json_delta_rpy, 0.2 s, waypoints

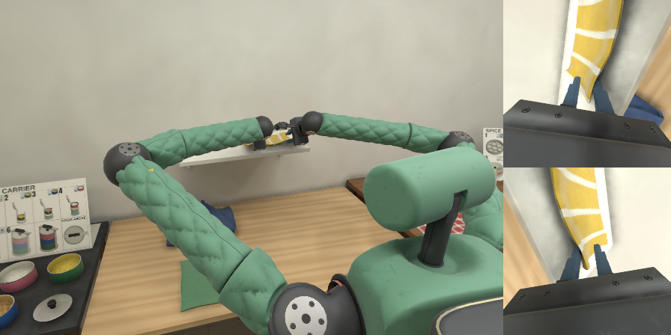R 921 18 416, 83 17 -53, 53 4 85, 26. L 909 173 415, 85 -4 -53, -53 -4 -84, 26. Base. Camera -326 397 850, 90 -15 -41, -17 -98 -2

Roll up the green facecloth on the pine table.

{"right": {"position": {"x": -25.0, "y": -1.3, "z": 9.9}, "rotation": {"roll": 0.0, "pitch": 1.0, "yaw": 0.0}, "grip": 0.28}, "left": {"position": {"x": -25.0, "y": -1.3, "z": 9.7}, "rotation": {"roll": 0.0, "pitch": 1.0, "yaw": 0.0}, "grip": 0.28}}
